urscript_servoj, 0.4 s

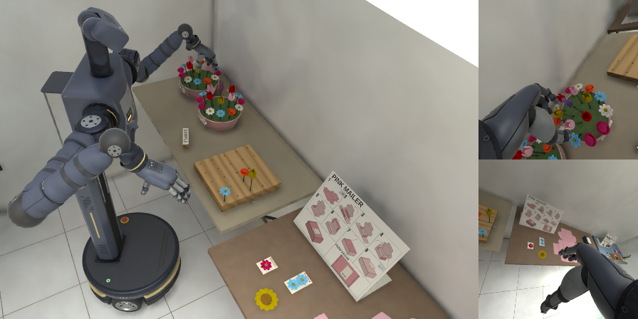R joints 93 107 -50 120 -79 91 -163, 329 -460 496, 0 0 -100, 100 0 0, 96, tips 15 -12 123, 21 106 124, 4 106 125, -13 107 122, -28 104 102. L joints -8 48 47 115 59 -96 -3, 387 530 295, 1 -1 -100, -100 -9 -1, 40, tips 15 -9 124, 15 -84 126, 6 -44 74, -10 -40 66, -21 -39 59. Torso joints 819. Base. Camera 486 -1147 1321, 4 71 -70, 100 0 7
servoj([1.6157, 1.8673, -0.8794, 2.0985, -1.3715, 1.5829, -2.8505]) # right
rq_move(0) # right
set_thumb([0.015, -0.012, 0.123]) # right
set_index([0.021, 0.106, 0.124]) # right
set_middle([0.004, 0.106, 0.125]) # right
set_ring([-0.013, 0.107, 0.122]) # right
set_little([-0.028, 0.104, 0.102]) # right
servoj([-0.1395, 0.8332, 0.8290, 2.0152, 1.0335, -1.6770, -0.0604]) # left
rq_move(149) # left
set_thumb([0.015, -0.009, 0.124]) # left
set_index([0.015, -0.084, 0.126]) # left
set_middle([0.006, -0.044, 0.074]) # left
set_ring([-0.010, -0.040, 0.066]) # left
set_little([-0.021, -0.039, 0.059]) # left
set_torso([0.819])
set_base([0.000, 0.000, 0.0000])

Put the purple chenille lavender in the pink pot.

servoj([1.6161, 1.8661, -0.8771, 2.0972, -1.3712, 1.5852, -2.8505]) # right
servoj([-0.4162, 0.6996, 1.1392, 2.2195, 1.1621, -1.7247, -0.1032]) # left
set_little([-0.021, -0.040, 0.059]) # left
set_base([0.000, 0.000, -0.0002])
